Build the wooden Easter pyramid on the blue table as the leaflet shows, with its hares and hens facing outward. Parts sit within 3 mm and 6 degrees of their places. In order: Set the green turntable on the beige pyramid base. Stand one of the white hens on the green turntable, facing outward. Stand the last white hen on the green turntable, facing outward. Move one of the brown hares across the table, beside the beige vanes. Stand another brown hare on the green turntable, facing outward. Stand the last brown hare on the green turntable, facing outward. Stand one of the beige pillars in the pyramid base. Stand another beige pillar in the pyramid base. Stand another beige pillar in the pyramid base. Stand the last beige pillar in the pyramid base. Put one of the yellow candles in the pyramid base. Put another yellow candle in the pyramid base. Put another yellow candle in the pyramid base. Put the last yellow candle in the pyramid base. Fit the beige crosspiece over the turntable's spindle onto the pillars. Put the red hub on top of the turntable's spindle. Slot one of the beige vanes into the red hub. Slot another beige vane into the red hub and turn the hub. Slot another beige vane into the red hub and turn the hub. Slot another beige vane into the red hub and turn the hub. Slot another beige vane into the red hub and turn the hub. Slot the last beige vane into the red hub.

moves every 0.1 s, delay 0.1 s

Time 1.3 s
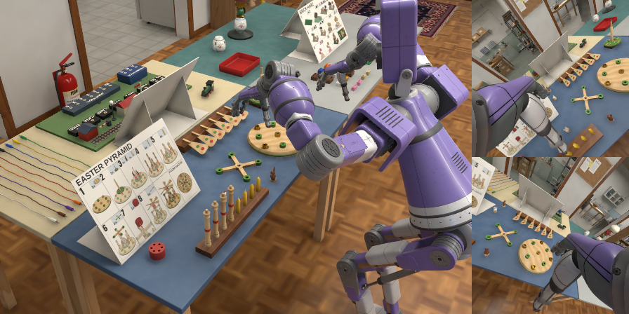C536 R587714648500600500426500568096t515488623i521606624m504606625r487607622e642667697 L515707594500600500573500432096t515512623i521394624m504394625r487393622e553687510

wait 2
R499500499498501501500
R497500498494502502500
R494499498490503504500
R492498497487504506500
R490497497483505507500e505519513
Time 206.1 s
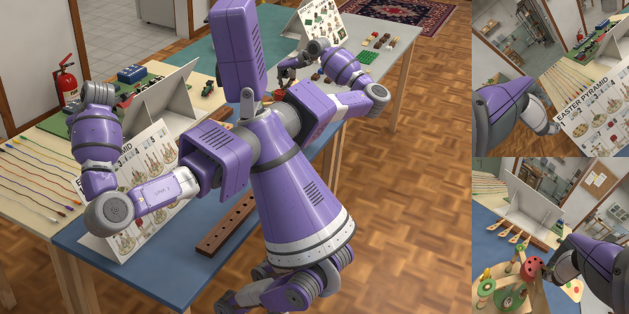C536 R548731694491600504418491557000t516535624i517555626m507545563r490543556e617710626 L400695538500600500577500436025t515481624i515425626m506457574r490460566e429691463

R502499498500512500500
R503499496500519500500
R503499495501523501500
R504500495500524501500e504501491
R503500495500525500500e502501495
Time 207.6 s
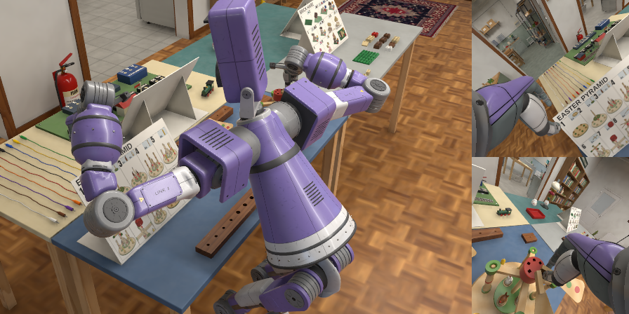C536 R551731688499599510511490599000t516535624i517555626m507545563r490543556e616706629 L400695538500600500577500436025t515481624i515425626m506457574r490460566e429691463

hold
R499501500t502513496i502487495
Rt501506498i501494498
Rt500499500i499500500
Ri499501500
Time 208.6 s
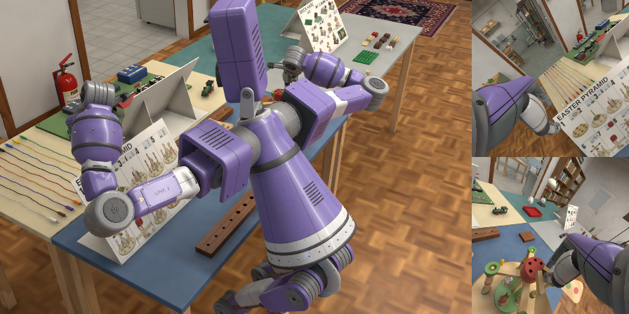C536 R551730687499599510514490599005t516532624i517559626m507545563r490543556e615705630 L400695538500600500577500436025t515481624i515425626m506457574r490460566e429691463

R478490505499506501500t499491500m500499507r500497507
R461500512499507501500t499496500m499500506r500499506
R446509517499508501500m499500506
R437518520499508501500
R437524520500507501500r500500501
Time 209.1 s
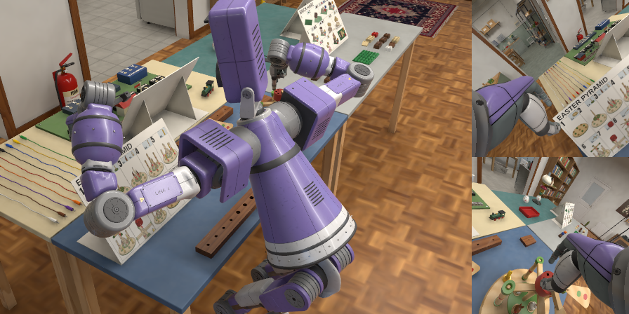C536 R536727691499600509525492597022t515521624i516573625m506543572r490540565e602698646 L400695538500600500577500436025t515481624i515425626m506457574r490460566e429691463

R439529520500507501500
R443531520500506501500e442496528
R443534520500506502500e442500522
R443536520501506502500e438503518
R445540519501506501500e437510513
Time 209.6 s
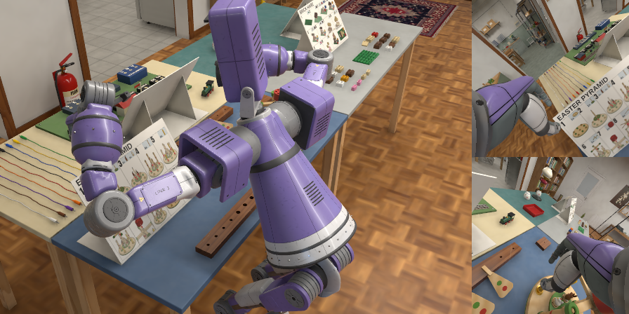C536 R505741702498600507537494593022t515521624i516573625m506543574r490540566e572695664 L400695538500600500577500436025t515481624i515425626m506457574r490460566e429691463

R449539519501506501500e439513507
R452541517500507502500e441516502
R460540514500508503500e450518497
R474535510500507502500
R487525506501505502500
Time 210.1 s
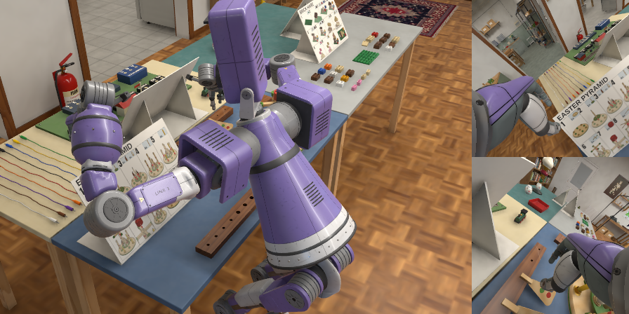C536 R480762710497600507548495587022t515521624i516573625m506543574r490540566e541702667 L400695538500600500577500436025t515481624i515425626m506457574r490460566e429691463

R496514503501503501500
hold
hold
hold
hold
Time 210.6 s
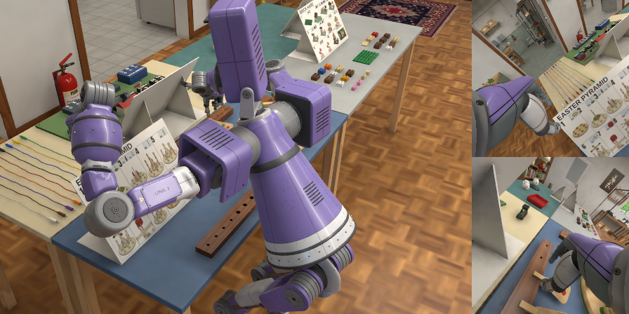C536 R476769712496600508553495585022t515521624i516573625m506543574r490540566e535705666 L400695538500600500577500436025t515481624i515425626m506457574r490460566e429691463

hold
R500510502t500505500i499496500
R500520504
R499525504t500505500i500496500
R499523503t500505500i500496500
R499517501t500504500i500496500
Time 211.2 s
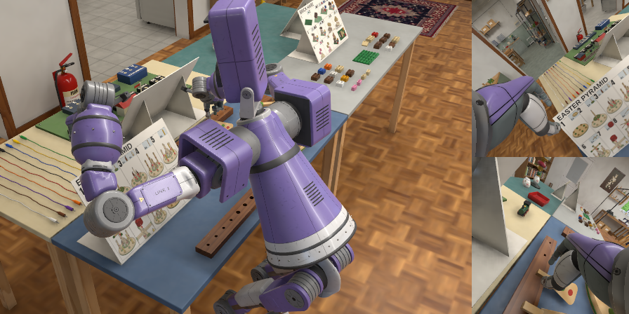C536 R476776713496600508553495585015t515526625i515569625m506543574r490540566e534709665 L400695538500600500577500436025t515481624i515425626m506457574r490460566e429691463

R500511501t500504500i500496500
R500505501t500504500i500496500
Rt500504500i500496500
Rt500505500i500495500
Rt499505500i500495500
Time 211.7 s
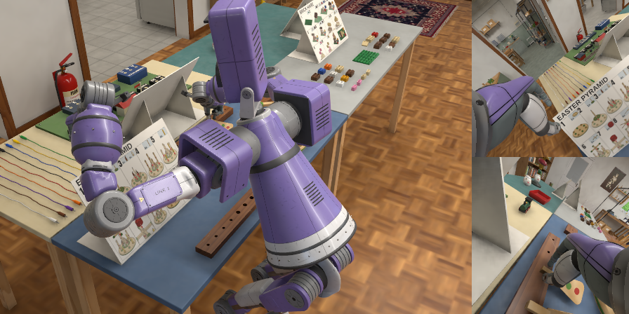C536 R476781713496600508553495585006t515533625i515563625m506543574r490540566e532711664 L400695538500600500577500436025t515481624i515425626m506457574r490460566e429691463

R500500500t499505500i500495500
Rt500499500i501495500
Rt500499499i501495500
Ri500495500
Rt500507499i500497499
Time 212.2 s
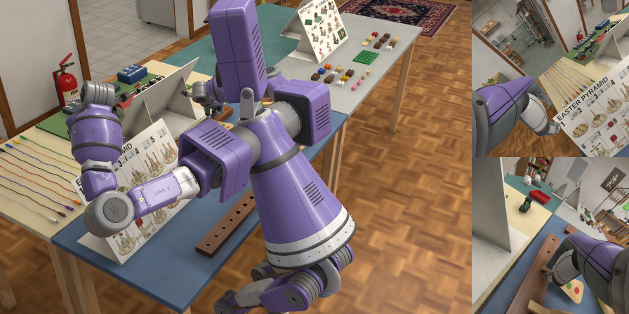C536 R476781713496600508553495585002t515533625i516557626m506543574r490540566e532711664 L400695538500600500577500436025t515481624i515425626m506457574r490460566e429691463

Rt501514497i501493497m500500498r500501498
Rt502518495i502488495m501500497r500500497
Ri503487494m501500497r500500497
Rm500500497r500500497
Rm500500497r500500497
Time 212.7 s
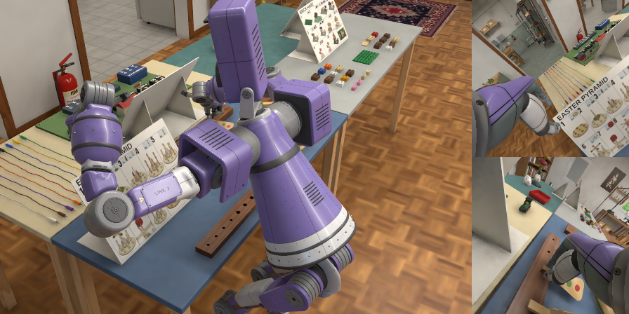C536 R475781713496600508553495585000t515536625i517556625m507544571r490540563e532711664 L400695538500600500577500436025t515481624i515425626m506457574r490460566e429691463

R500499500i501487495m500500497r500500497
R501490500
R502479499500498501500m500500497r500501497e510486504
R507467499501491500500e522479507
R512461498501483499500m500500497r500501498e533477508
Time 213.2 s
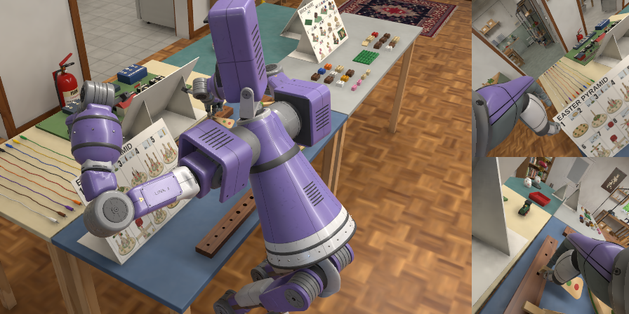C536 R476775713495600508551495586000t515537624i516556625m507544566r490541558e534709665 L400695538500600500577500436025t515481624i515425626m506457574r490460566e429691463

R521453498500477498500e548475506
R529448497500475498500m500501498r500501499
R538447495500475498500
R543451492500476498500
R547455489500476498500
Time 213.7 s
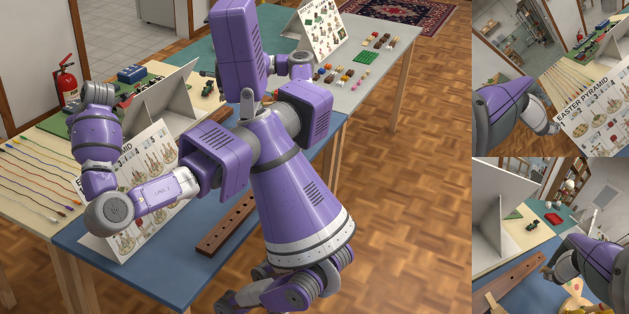C536 R490750711496600508512493599000t515537624i516556625m507545563r490542556e560697666 L400695538500600500577500436025t515481624i515425626m506457574r490460566e429691463

R551458487501476498500
R554463485501477498500
R557466484501477499500
R558470482500477499500
R560473482500476499500e552515453
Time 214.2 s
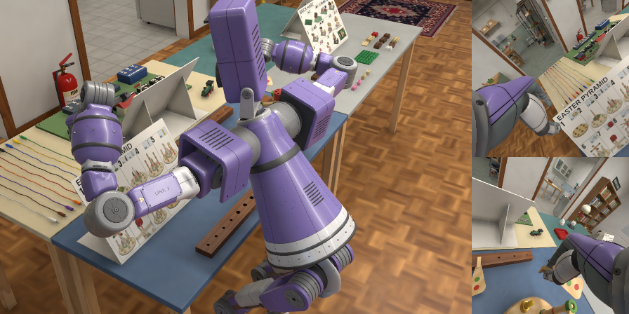C536 R517731704495599509472490595000t515537624i516556625m507545563r490542556e594697653 L400695538500600500577500436025t515481624i515425626m506457574r490460566e429691463

R560478481501474498500e545520452
R557484482501473499500e536521455
R548492485501474499500e524518464
R537501489501475499500e516516472
R522507494501481500500
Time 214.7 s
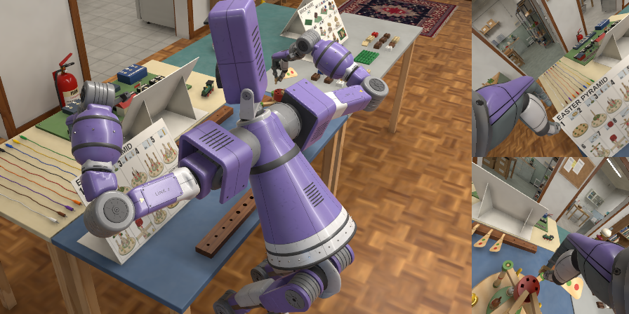C536 R544722695493599509433489573000t515537624i516556625m507545563r490542556e615706631 L400695538500600500577500436025t515481624i515425626m506457574r490460566e429691463

R510511498500487500500
R503509500
hold
hold
R500500500500500500500
hold
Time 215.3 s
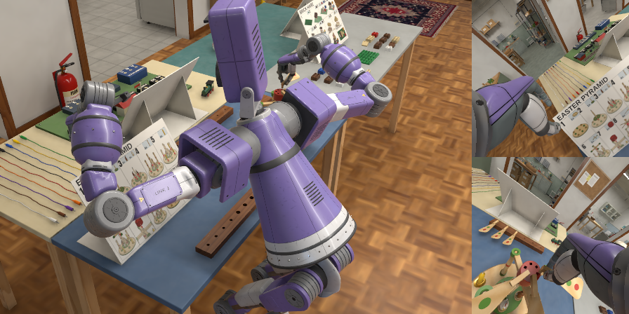C536 R548726694492599508422489561000t515537624i516556625m507545563r490542556e617709626 L400695538500600500577500436025t515481624i515425626m506457574r490460566e429691463

hold
R502500497500501499500
R503500494
R501502496
R499503500
R499503502
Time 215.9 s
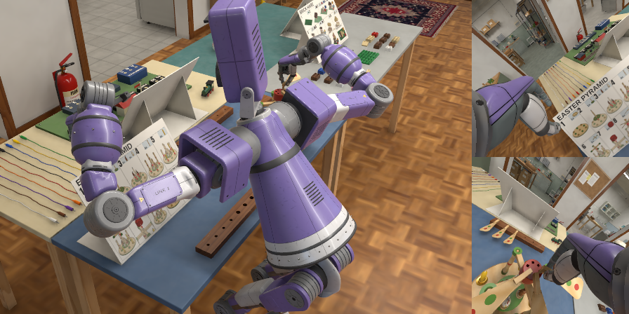C536 R549726692493599509422489562000t515537624i516556625m507545563r490542556e618709624 L400695538500600500577500436025t515481624i515425626m506457574r490460566e429691463

hold
Rt503514495m500500499r500501499
hold
hold
R499502501500500499500
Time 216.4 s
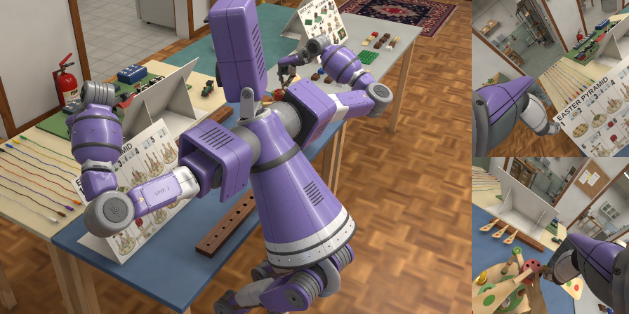C536 R549727693493599508422489562000t515537624i516556625m507545563r490543555e618709625 L400695538500600500577500436025t515481624i515425626m506457574r490460566e429691463

R499504501
R499506501
R500506500
R500506500
R500506500
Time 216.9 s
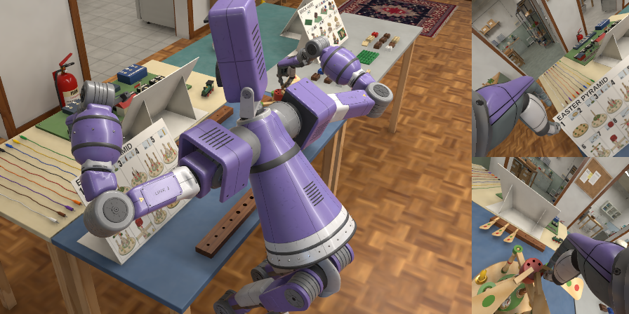C536 R548729693494599508422490562000t515537624i516556625m507545563r490543555e618708625 L400695538500600500577500436025t515481624i515425626m506457574r490460566e429691463

R500505500
R500503500501501500500
hold
R500500500500500500500
hold
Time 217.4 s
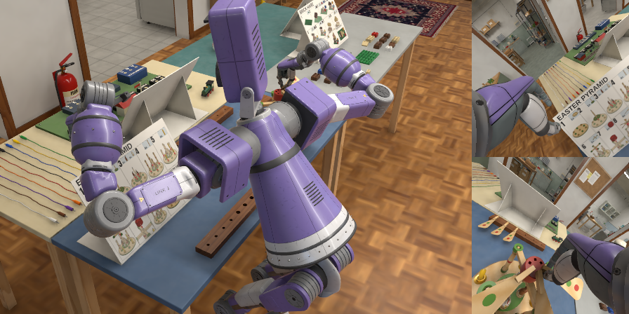C536 R548731693494599509423490562000t515537624i516556625m507545563r490543555e619709624 L400695538500600500577500436025t515481624i515425626m506457574r490460566e429691463

hold
R501499499500506500500
R502499498500513500500e501502497
R502499496500519500500
R503500496500522500500
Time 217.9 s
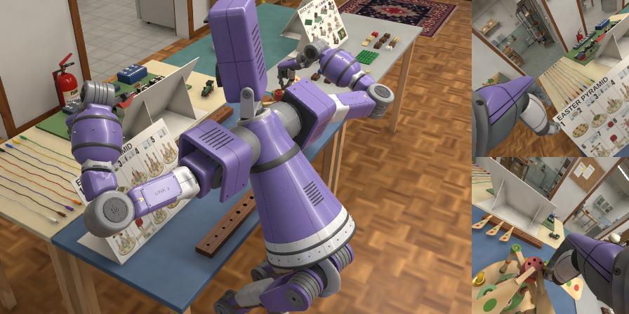C536 R549730693495599509430490571000t515537624i516556625m507545563r490543555e619709623 L400695538500600500577500436025t515481624i515425626m506457574r490460566e429691463

R503500495500524500500
R502500495500525500500e501498500
R501500495500524500500e499498504
R501500495500524500500e495497509
R500499495500524500500
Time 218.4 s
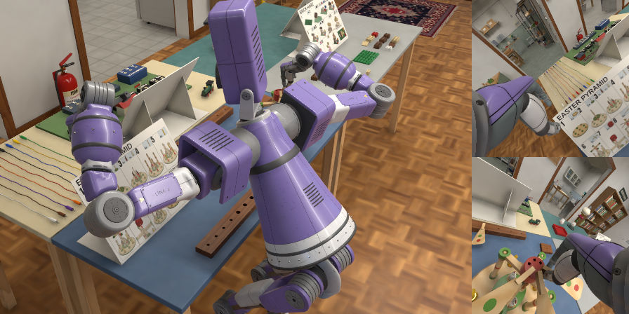C536 R550730690499599511466490593000t515537624i516556625m507545563r490543555e619708622 L400695538500600500577500436025t515481624i515425626m506457574r490460566e429691463

R500500495500524500500
R500501495500524500500
R499500495500524500500
R499500495500521499500
R499500496499516499500
